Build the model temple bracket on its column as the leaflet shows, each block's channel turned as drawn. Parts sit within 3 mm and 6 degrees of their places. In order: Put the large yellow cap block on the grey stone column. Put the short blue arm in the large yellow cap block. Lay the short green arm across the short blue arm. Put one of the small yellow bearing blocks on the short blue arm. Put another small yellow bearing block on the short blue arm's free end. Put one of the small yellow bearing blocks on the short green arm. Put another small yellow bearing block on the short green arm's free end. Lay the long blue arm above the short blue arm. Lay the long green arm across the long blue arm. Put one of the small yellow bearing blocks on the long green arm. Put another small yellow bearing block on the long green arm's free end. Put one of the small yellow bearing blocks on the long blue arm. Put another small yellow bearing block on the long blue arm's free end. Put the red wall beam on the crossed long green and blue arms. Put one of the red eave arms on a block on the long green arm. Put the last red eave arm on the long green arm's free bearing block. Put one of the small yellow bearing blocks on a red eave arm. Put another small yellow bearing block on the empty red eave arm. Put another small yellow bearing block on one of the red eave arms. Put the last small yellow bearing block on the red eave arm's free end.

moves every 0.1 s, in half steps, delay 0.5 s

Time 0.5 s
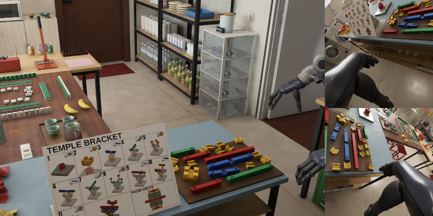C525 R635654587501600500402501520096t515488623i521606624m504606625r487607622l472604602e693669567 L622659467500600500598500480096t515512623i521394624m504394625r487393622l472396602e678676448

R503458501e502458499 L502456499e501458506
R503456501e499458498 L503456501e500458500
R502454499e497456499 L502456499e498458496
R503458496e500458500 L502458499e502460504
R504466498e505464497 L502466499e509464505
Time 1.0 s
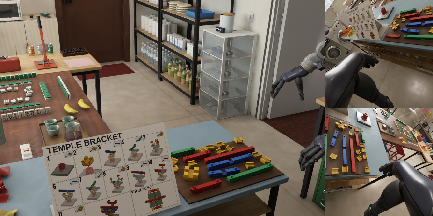C525 R634641587501600500402501520096t515488623i521606624m504606625r487607622l472604602e692656567 L622646466500600500598500480096t515512623i521394624m504394625r487393622l472396602e677664447

R503480501e507476497 L504480498e511476499
L504494498
hold
hold
hold
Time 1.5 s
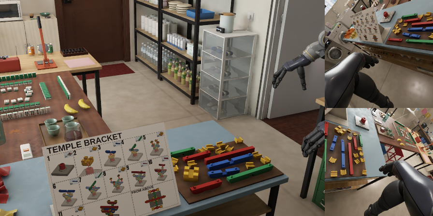C525 R635629587500600500402500520096t515488623i521606624m504606625r487607622l472604602e693645567 L622634467500600500598500480096t515512623i521394624m504394625r487393622l472396602e678652448

hold
L487502491501498502500
L464506482502496504500
L443512470503492505500
L426514462503490507500
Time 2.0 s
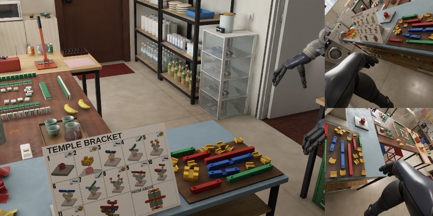C525 R634629587501600500402501520096t515488623i521606624m504606625r487607622l472604602e693644567 L622634467500600500598500480096t515512623i521394624m504394625r487393622l472396602e679651448

L420516459503490507500
L420518459503490507500
L422518458504488509500
R504498498 L422516458504488509500
L420516459504490509500
